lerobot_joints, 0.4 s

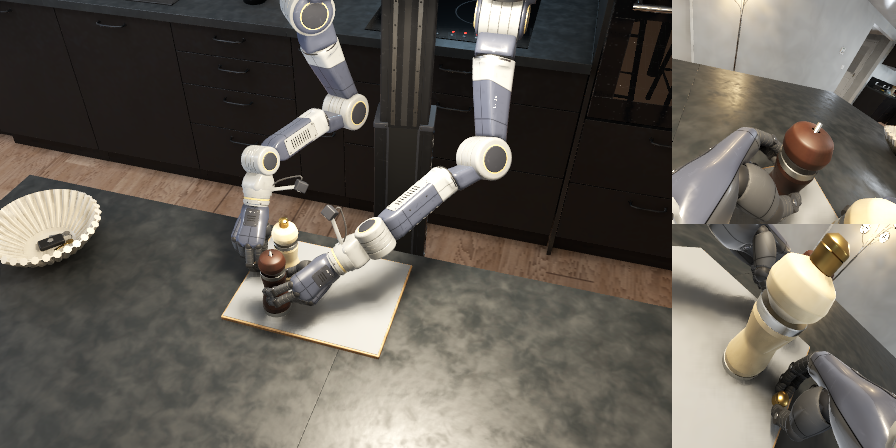R joints 60 -13 -32 100 12 -56 -33, 404 -280 936, 0 0 -100, 100 -5 0, 14, tips 16 34 123, 23 63 124, 6 64 124, -10 40 62, -21 40 56. L joints -8 38 -52 44 92 -20 -1, 526 -206 994, -21 -80 -56, -97 25 0, 40, tips 16 -20 124, 23 -75 125, 6 -75 125, -10 -42 56, -22 -42 51. Torso joints 799. Base. Camera 1462 131 2014, -74 -16 -66, -18 98 -3
{"right_j1.pos": 60.3, "right_j2.pos": -13.5, "right_j3.pos": -31.5, "right_j4.pos": 100.1, "right_j5.pos": 11.9, "right_j6.pos": -56.3, "right_j7.pos": -32.5, "right_grip.pos": 15, "right_thumb_x.pos": 15.8, "right_thumb_y.pos": 34.4, "right_thumb_z.pos": 122.7, "right_index_x.pos": 23.0, "right_index_y.pos": 63.4, "right_index_z.pos": 124.4, "right_middle_x.pos": 6.4, "right_middle_y.pos": 63.6, "right_middle_z.pos": 123.9, "right_ring_x.pos": -9.5, "right_ring_y.pos": 40.1, "right_ring_z.pos": 62.1, "right_little_x.pos": -20.8, "right_little_y.pos": 39.5, "right_little_z.pos": 56.1, "left_j1.pos": -7.6, "left_j2.pos": 37.6, "left_j3.pos": -52.3, "left_j4.pos": 44.1, "left_j5.pos": 92.0, "left_j6.pos": -19.7, "left_j7.pos": -1.1, "left_grip.pos": 42, "left_thumb_x.pos": 15.5, "left_thumb_y.pos": -20.0, "left_thumb_z.pos": 124.1, "left_index_x.pos": 23.5, "left_index_y.pos": -74.8, "left_index_z.pos": 125.1, "left_middle_x.pos": 6.0, "left_middle_y.pos": -75.3, "left_middle_z.pos": 124.7, "left_ring_x.pos": -10.0, "left_ring_y.pos": -42.1, "left_ring_z.pos": 56.1, "left_little_x.pos": -22.0, "left_little_y.pos": -42.0, "left_little_z.pos": 50.7, "t1.pos": 799.3, "forward.pos": 0.0, "left.pos": 0.0, "turn_left.pos": 0.0}

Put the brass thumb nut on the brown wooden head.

{"right_j1.pos": 59.0, "right_j2.pos": -9.7, "right_j3.pos": -32.1, "right_j4.pos": 104.7, "right_j5.pos": 13.8, "right_j6.pos": -64.3, "right_j7.pos": -32.2, "right_grip.pos": 0, "right_thumb_x.pos": 15.8, "right_thumb_y.pos": 41.4, "right_thumb_z.pos": 120.7, "right_index_x.pos": 23.1, "right_index_y.pos": 58.9, "right_index_z.pos": 123.4, "right_middle_x.pos": 6.4, "right_middle_y.pos": 59.6, "right_middle_z.pos": 122.9, "right_ring_x.pos": -9.5, "right_ring_y.pos": 40.0, "right_ring_z.pos": 58.0, "right_little_x.pos": -20.6, "right_little_y.pos": 39.6, "right_little_z.pos": 53.5, "left_j1.pos": -7.7, "left_j2.pos": 37.6, "left_j3.pos": -52.2, "left_j4.pos": 43.9, "left_j5.pos": 92.1, "left_j6.pos": -19.8, "left_j7.pos": -1.2, "left_grip.pos": 27, "left_thumb_x.pos": 17.7, "left_thumb_y.pos": -52.6, "left_thumb_z.pos": 113.7, "left_index_x.pos": 21.7, "left_index_y.pos": -58.6, "left_index_z.pos": 121.6, "left_middle_x.pos": 6.1, "left_middle_y.pos": -58.9, "left_middle_z.pos": 119.9, "left_ring_x.pos": -10.1, "left_ring_y.pos": -42.3, "left_ring_z.pos": 56.0, "left_little_x.pos": -21.4, "left_little_y.pos": -41.2, "left_little_z.pos": 51.0, "t1.pos": 799.3, "forward.pos": 0.0, "left.pos": 0.0, "turn_left.pos": 0.0}
